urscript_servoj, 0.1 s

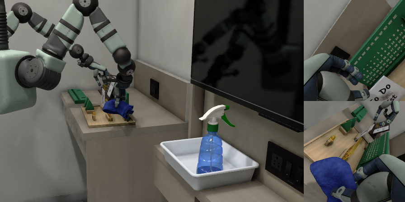R joints 157 15 -48 127 -50 -24 -73, 369 -322 117, -2 2 -100, 68 73 0, 8, tips 26 19 105, 18 42 105, 3 36 105, -10 38 102. L joints 140 -9 28 94 -1 -3 -17, 554 -75 145, 11 -10 -99, -76 63 -15, 18, tips 13 -24 105, 20 -55 105, 5 -55 105, -8 -34 55. Torso joints 614. Base. Camera -757 -1220 507, 81 53 -25, 55 -84 2
servoj([2.7420, 0.2537, -0.8358, 2.2138, -0.8677, -0.4122, -1.2810]) # right
rq_move(229) # right
set_thumb([0.026, 0.019, 0.105]) # right
set_index([0.018, 0.042, 0.105]) # right
set_middle([0.003, 0.036, 0.105]) # right
set_ring([-0.010, 0.038, 0.102]) # right
servoj([2.4498, -0.1493, 0.4960, 1.6417, -0.0109, -0.0459, -0.2972]) # left
rq_move(199) # left
set_thumb([0.013, -0.024, 0.105]) # left
set_index([0.020, -0.055, 0.105]) # left
set_middle([0.005, -0.055, 0.105]) # left
set_ring([-0.008, -0.034, 0.055]) # left
set_torso([0.614])
set_base([0.000, 0.000, 0.0000])

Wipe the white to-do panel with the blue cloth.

servoj([2.7418, 0.2542, -0.8356, 2.2131, -0.8683, -0.4130, -1.2825]) # right
rq_move(254) # right
set_thumb([0.015, 0.043, 0.098]) # right
set_index([0.016, 0.027, 0.099]) # right
set_middle([0.004, 0.032, 0.102]) # right
servoj([2.4408, -0.1542, 0.4943, 1.6337, -0.0095, -0.0505, -0.2970]) # left
rq_move(198) # left
set_index([0.020, -0.055, 0.106]) # left
set_base([0.000, 0.000, -0.0002])
